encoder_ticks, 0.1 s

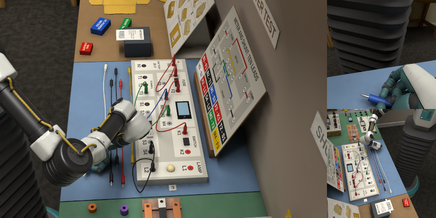R joints -20 55 103 95 -101 -71, 145 -367 5, -53 0 -84, -4 100 3, 0, tips 17 35 106, 19 56 108, 6 44 67, -10 40 59, -21 40 54. Torso joints 462. Base. Camera -517 -976 1131, 64 34 -69, 50 -87 3
1826,2671,3216,3131,901,1238,0,17,35,106,19,56,108,6,44,67,-10,40,59,-21,40,54,462,0,0,2048

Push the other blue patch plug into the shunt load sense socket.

1811,2712,3240,3170,925,1252,0,18,38,104,19,52,106,6,44,64,-10,41,58,-21,40,53,462,0,0,2048
